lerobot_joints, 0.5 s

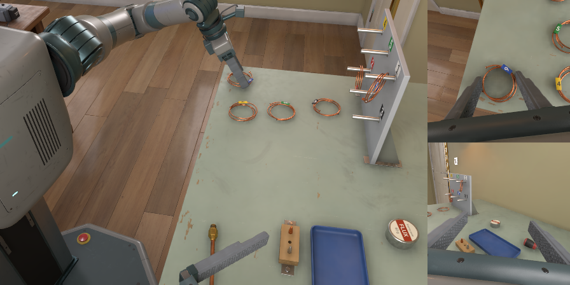R joints 33 17 -4 124 -115 69 -10, 643 -87 181, 59 80 -7, 80 -59 -6, 128. L joints -40 63 60 138 65 -99 -131, 362 589 17, 39 23 -89, 50 -86 0, 70. Torso joints 529. Camera 638 -363 685, -26 68 -69, 94 35 0
{"right_j1.pos": 32.7, "right_j2.pos": 16.9, "right_j3.pos": -3.9, "right_j4.pos": 124.0, "right_j5.pos": -115.0, "right_j6.pos": 69.1, "right_j7.pos": -9.6, "right_grip.pos": 100, "left_j1.pos": -40.1, "left_j2.pos": 62.5, "left_j3.pos": 60.1, "left_j4.pos": 138.1, "left_j5.pos": 65.1, "left_j6.pos": -99.4, "left_j7.pos": -130.7, "left_grip.pos": 55, "t1.pos": 528.7}

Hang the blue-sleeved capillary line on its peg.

{"right_j1.pos": 32.7, "right_j2.pos": 16.9, "right_j3.pos": -3.9, "right_j4.pos": 124.0, "right_j5.pos": -115.0, "right_j6.pos": 69.1, "right_j7.pos": -9.7, "right_grip.pos": 100, "left_j1.pos": -36.1, "left_j2.pos": 68.4, "left_j3.pos": 57.2, "left_j4.pos": 139.6, "left_j5.pos": 60.2, "left_j6.pos": -92.5, "left_j7.pos": -127.3, "left_grip.pos": 52, "t1.pos": 528.7}
